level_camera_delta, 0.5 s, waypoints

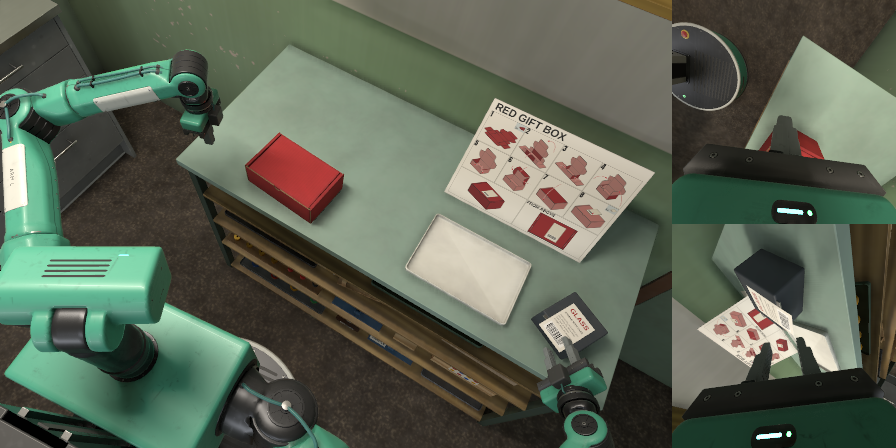R 517 947 212, 18 50 85, -57 76 -32, 37. L -263 900 699, 0 100 0, 24 0 97, 0. Base. Camera 1060, 5 88 46, 100 -5 0

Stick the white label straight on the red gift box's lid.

R506526518500501500504 L500500500 B500500500
